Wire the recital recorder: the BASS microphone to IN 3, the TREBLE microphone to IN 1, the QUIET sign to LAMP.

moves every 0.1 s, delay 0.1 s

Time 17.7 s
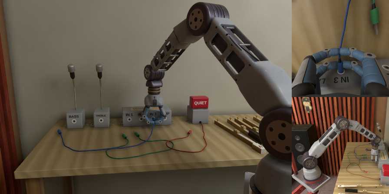C512 R510592512500600497400500497000t518492631i518506631m482511629r482487629e551478445

R500500500500500500500
hold
hold
hold
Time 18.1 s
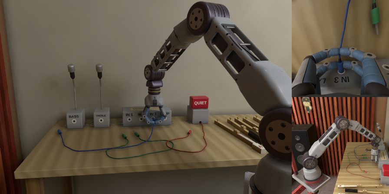C512 R510592512500600498400500497000t518493631i518506631m482512629r482488629e551477445

hold
hold
R501499500
R501499499
hold
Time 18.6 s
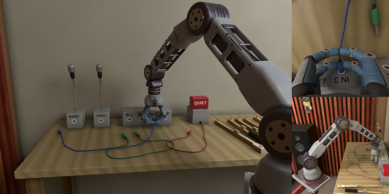C512 R510592512500600498400500497000t518493631i518506631m482512629r482488629e551477445

R501500499
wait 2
R501500498t500516487i500476480m500477484r500523485
Rt500505494i500490491m500489493r500512494
Rt500492499i500508498m500503500r500497500
Rt500487501i500515500m500508501r500492502
Rt500487502i500517502m500509502r500491502
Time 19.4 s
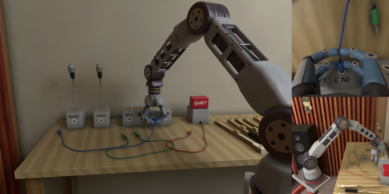C512 R510592512500600497400500497004t518488629i518508628m482514629r482486629e551477445

R500500499t500493501i500510502
Rt500499500i500503501m500503501r500497501
Rm500500499
Rm500499500r500501500
Rm500499500
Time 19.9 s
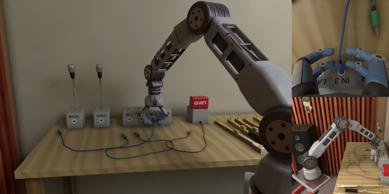C512 R510592511500600497400500497025t518480631i518521631m482521631r482479631e551477445

R499500499
hold
hold
hold
R501495496
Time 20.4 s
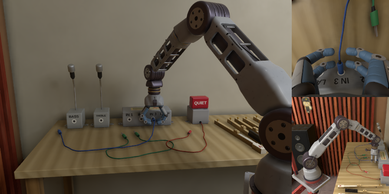C512 R510592511500600497400500497025t518480631i518521631m482520631r482480631e551477445

R500489492
R495482485501499501500
R486481481502498501500
R470484482503496502500
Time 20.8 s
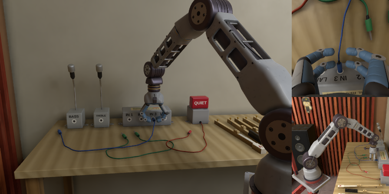C512 R509587507499600499400499496025t518480631i518521631m482520631r482480631e552474441

R455492486504494502500
R447498489505493503500
R446500490505493503500
R446501491505493503500
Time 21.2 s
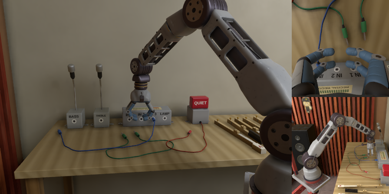C512 R490584502496600505401497487025t518480631i518521631m482520631r482480631e546472436

R445501491505493503500
R445500492505493504500
R446500492505494504500
R446501492505494504500
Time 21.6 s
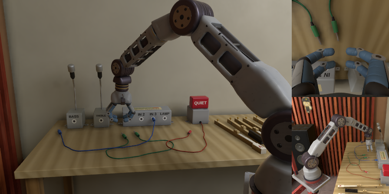C512 R467584499491599511403494477025t518480631i518521631m482520631r482480631e535478433

R446501491505493504500
R446501491505493504500
R446500491505493504500
R445501492505493503500
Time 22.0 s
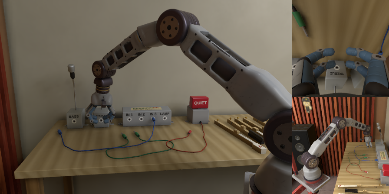C512 R445584495485597517406491468025t518480631i518521631m482520631r482480631e525486431

R446501492506493503500
R446502491506493504500
R447503491505493504500
R452507492504494503500
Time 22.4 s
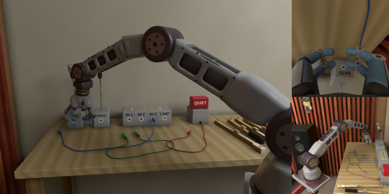C512 R422585492479595522410490458025t518480631i518521631m482520631r482480631e513498429

R459510493503496502500
R469509494503497502500
R478509496502498502500
R488504498
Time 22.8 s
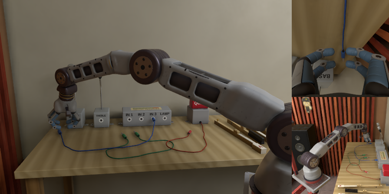C512 R406588489476594525413490452025t518480631i518521631m482520631r482480631e504514428

hold
hold
hold
Rm500493503r500507503
hold
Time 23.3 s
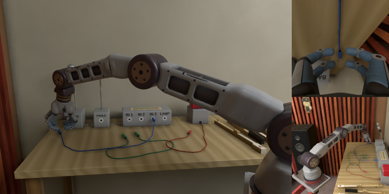C512 R404589489475593525413489452025t518480631i518521631m482520631r482480631e502518428

Rm500493503r500507503
Rm500496503r500504503
Rm500499504r500501504
Rm500501504r500498504
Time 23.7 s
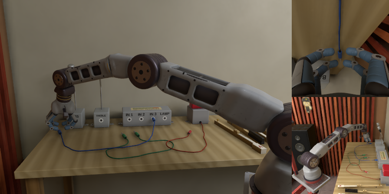C512 R404589489475593525413489452025t518480631i518521631m482513635r482487635e502518428

Rm500503504r500497504
Rm500504504r500496504
Rm500504504r500496504
Rm500504504r500495504
Rm500505504r500495504
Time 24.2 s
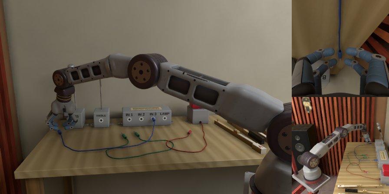C512 R404589489475593525413489452025t518480631i518521631m482518642r482482642e502518428

Rm500505504r500495504
Rm500504502
R498501503m500502501r500498501
R496503505
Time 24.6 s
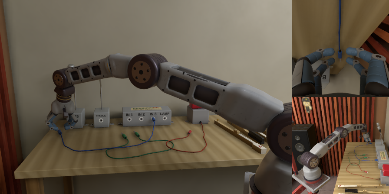C512 R404589489475593525413489452025t518480631i518521631m482524646r482476647e502518428

R496510505
R497514503
R499516502
R500513501
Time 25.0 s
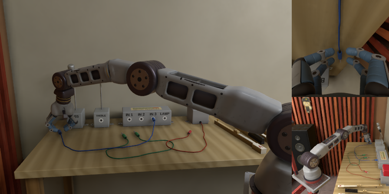C512 R403593491475593525413489452025t518480631i518521631m482524646r482475647e501524429

R500510500
R499506500
R499502500
hold
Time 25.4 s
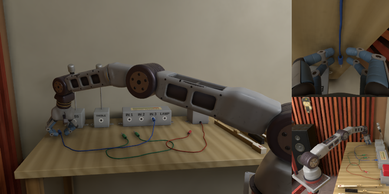C512 R403596491475593525413489452025t518480631i518521631m482524646r482475647e501526429

hold
Rm500489500
Rm500488499r500508502
Rm500488498r500512499
Rm500487497
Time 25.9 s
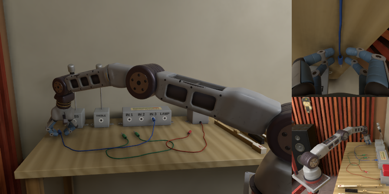C512 R403597491475593526413490452025t518480631i518521631m482519647r482476647e500526429

Rm500489497
Rm500488497r500505500
Rm500487496r500506499
R501501500m500486495
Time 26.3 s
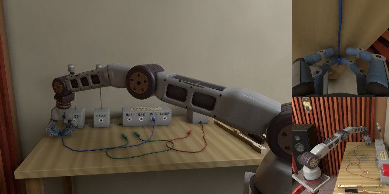C512 R403597491475593525413489452025t518480631i518521631m482509645r482484647e500526429

Rm500484492
Rm500484492
Rm500484492
Rm500484491
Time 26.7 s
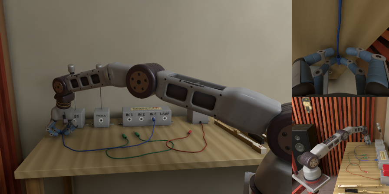C512 R403596491474593525413489452025t518480631i518521631m482506645r482482648e501525429

hold
R503501499
R505501498
R510500495
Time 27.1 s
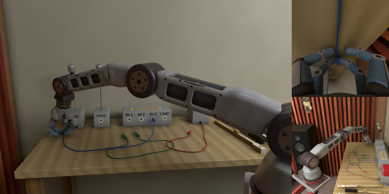C512 R403596491474593526413489452025t518480631i518521631m482503643r482481648e501524429

R514500492
R519500489
R522500487
R524500486
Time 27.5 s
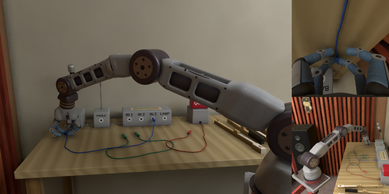C512 R407596489474593526413489452025t518480631i518521631m482502642r482480649e504512427

R525501485
R526501485
R526501485
R523501487
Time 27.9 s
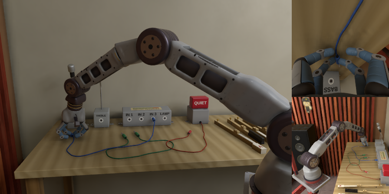C512 R418596482474593526413489451025t518480631i518521631m482502642r482480649e510498423

R519502489
R514502492
R510502494
R506502497
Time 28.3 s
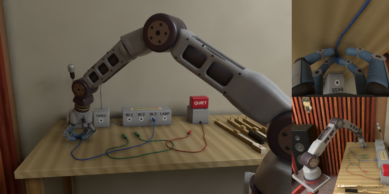C512 R426596477474593526413489451025t518480631i518521631m482502642r482480649e514490421

hold
hold
hold
R499499500t500487502m500498488r500476498
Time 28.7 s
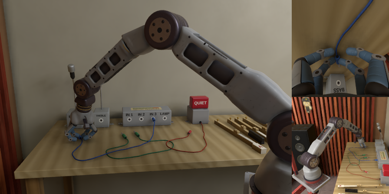C512 R428596476474593526413489451025t518480631i518521631m482502642r482480649e515488420

R499496501t500490500
R499491501498500498500t500497499
R500488501496499496500t500505499
R499490500494499493500
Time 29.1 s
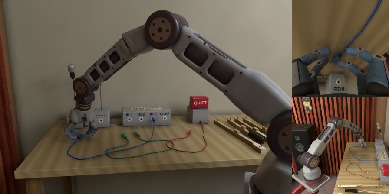C512 R428594476476594524413490452033t518472631i518521631m482499631r482457647e515488420

R499494500492499491500t500504500m500501500
R499498500490499490500t500504500
R499498501490499490500m500520500r500512494
R500500500491499490500t500502500m500521500r500522486
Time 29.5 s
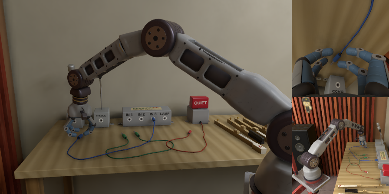C512 R428591476486598514413495451028t518477631i518521631m482500630r482456647e513493423

R500500500492499492500r500519487
R500500501494500494500t500501500r500511490
R500500501496500495500
R500500500497500497500r500502498
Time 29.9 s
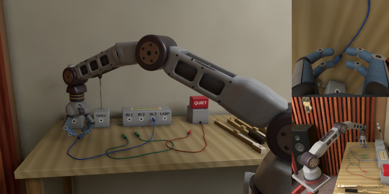C512 R428591476499600502413500451026t518479631i518521631m482520630r482478632e508504427

hold
hold
hold
R499500500500503500500
R499500500500506500500
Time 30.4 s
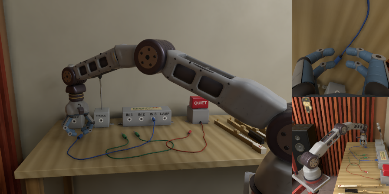C512 R428591476500600500413500451025t518480631i518521631m482521631r482479631e507507428

R498501500500510500500
R498500501501514500500
R498500501501517500500
R498500501500518500500
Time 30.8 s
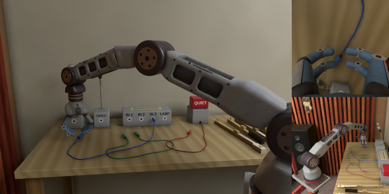C512 R428592476500600500407500463025t518480631i518521631m482521631r482479631e507508428

R498501502500518500500
R498501502500518500500
R498500501500519500500
R498502501500518500500
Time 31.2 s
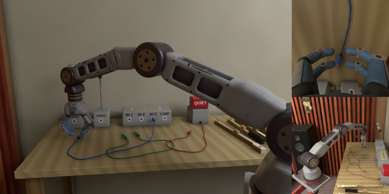C512 R427592476500600500401500485025t518480631i518521631m482521631r482479631e506509429

R498507501500516500500
R499514501500512500500
R499518501500507500500
R500518501
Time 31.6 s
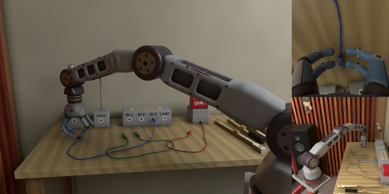C512 R426595477500600500401500511025t518480631i518521631m482521631r482479631e506512429

R500514500
R500508500
hold
R500502500
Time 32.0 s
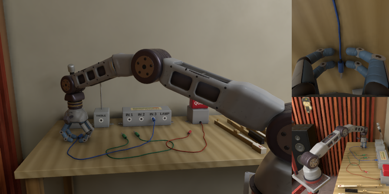C512 R426600477500600500401500513025t518480631i518521631m482521631r482479631e505514430

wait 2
Rt500503500i500497500m500497500r500503500
Rt500505500i500495500m500495500r500505500
hold
Rt500503500i500495500m500495500r500505500
Rt500502500i500495500m500495500r500505500
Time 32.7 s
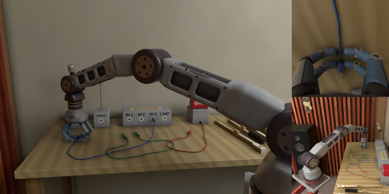C512 R426600477500600500401500513017t518484631i518516630m482517630r482483630e505514430

Rt500503500i500495500r500505500
Rt500503500i500495500m500501500r500499500
Rt500504500i500495500m500501500r500499500
Rt500504500i500495500
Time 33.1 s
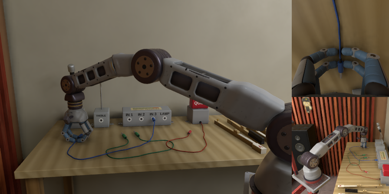C512 R426600477500600500401500513008t518487630i518511630m482514630r482486631e505514430

Rt500504500i500495500
Rt500504500i500495500
Ri500495500
Rt500504500i500495500
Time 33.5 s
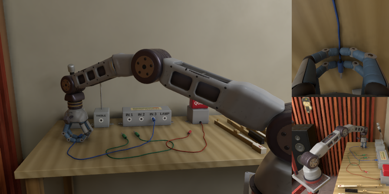C512 R426600477500600500401500513000t518491631i518507631m482515630r482485631e505514430

Rt500503497i500494496m500494497r500506497
Rt500510492i500484488m500483490r500517490
Rt500517487i500475479m500475483r500525483
Rt500518486i500474478m500475482r500526481
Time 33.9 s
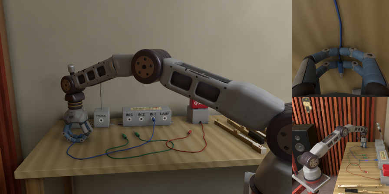C512 R426600477500600500401500513000t518492630i518506630m482512629r482487629e505514430

Rr500525482
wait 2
R499497501500500501500
R498493502500499503500
R497487504500498506500
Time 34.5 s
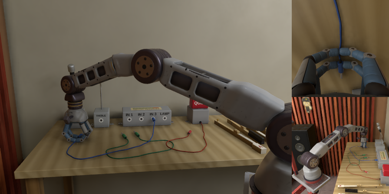C512 R426600477499600500401499513000t518492630i518505630m482512628r482488629e505514430

R496484505500498508500
R493486506500497511500
R491490507500496514500
R491493508500495515500
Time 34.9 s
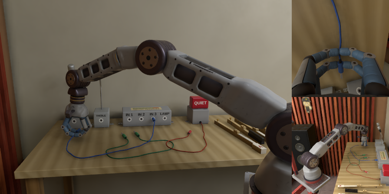C512 R423594479486599500401486509000t518492630i518505630m482512628r482488629e508507430

R490495508500495516500
R489497508499495517500
R490497509499495517500
R490497510500495516500
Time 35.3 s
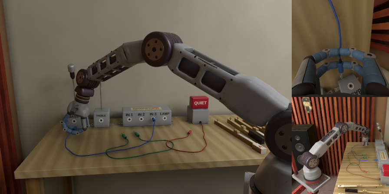C512 R419592482467594498406467503000t518492630i518505630m482512628r482488629e513501432

R490498511500495515500
R491500513500496514500
R492500514500497512500
R494501514500498508500
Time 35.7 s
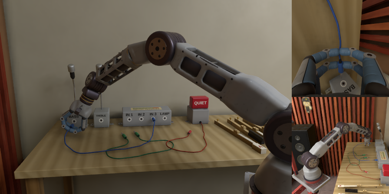C512 R414591488446584495416446497000t518492630i518505630m482512628r482488629e516501436

R495501511500498505500
R497501507
hold
R500500500i500473478
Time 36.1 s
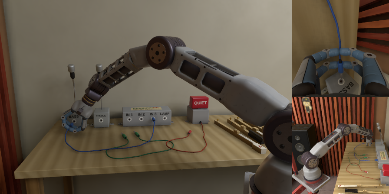C512 R412592492441581494419441495000t518492630i518506630m482512628r482488629e517504439

hold
Rm500475483
hold
R500500502
R501499504499499500500
R501500506
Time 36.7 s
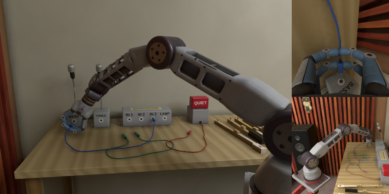C512 R412592492441581494419441495000t518492630i518506630m482512628r482488629e517504439

R501500506
R500500505
R499499506
R499500506
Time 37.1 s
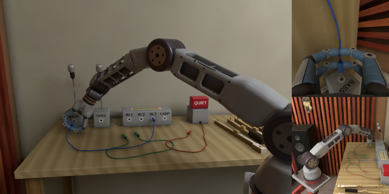C512 R413591494441581493420441495000t518492630i518506630m482512628r482488629e517506441

R500501506
R500500506500499500500r500525482
R499500506
R499500506
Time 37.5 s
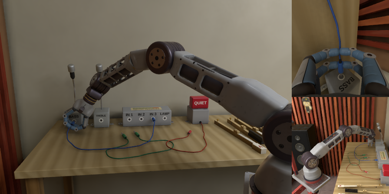C512 R413591496441581492420441494000t518492630i518506630m482512628r482488629e517509442

R500500506
R500500508
R499499508
R499500507
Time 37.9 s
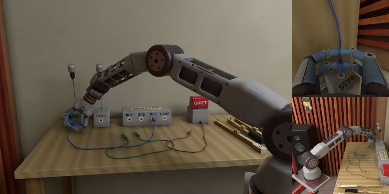C512 R412592498442581492419441494000t518492630i518506630m482512628r482488629e517511444

R499499508
R500500509
R500499510
R499499511
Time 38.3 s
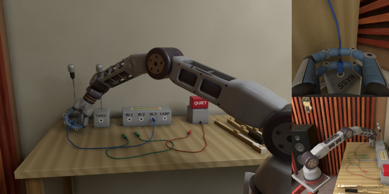C512 R412592500442581492419441494000t518492630i518506630m482512628r482488629e516513445

R499500510
R499500509
R500499511
R499499512
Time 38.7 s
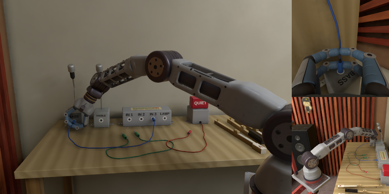C512 R412592502442581492419441494000t518492630i518506630m482511628r482487629e516516446

R499499514
R500500500r500526483 B500500500
hold
hold
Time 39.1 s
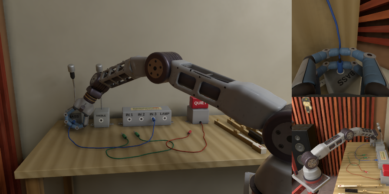C512 R412592502441581493419441494000t518492630i518506630m482511628r482487629e516515445

Rt501518486
Rr500526482
hold
R500500501
